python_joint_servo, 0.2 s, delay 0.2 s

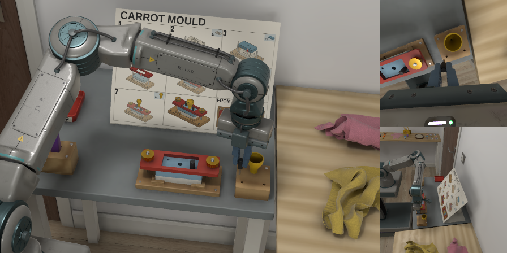R joints 3 63 -83 94 63 81 97, 412 -408 107, 0 -1 -100, -17 -98 1, 11. Torso joints 445. Base. Camera -459 -434 982, 73 12 -67, 19 -98 3
arm.servo_j([0.052, 1.096, -1.442, 1.638, 1.099, 1.415, 1.693])
arm.gripper.move(0.011)
torso.move(0.445)
base.move(0.000, 0.000, 0.000)

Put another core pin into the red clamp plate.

arm.servo_j([-0.192, 1.035, -1.555, 1.786, 1.040, 1.442, 1.767])
arm.gripper.move(0.000)
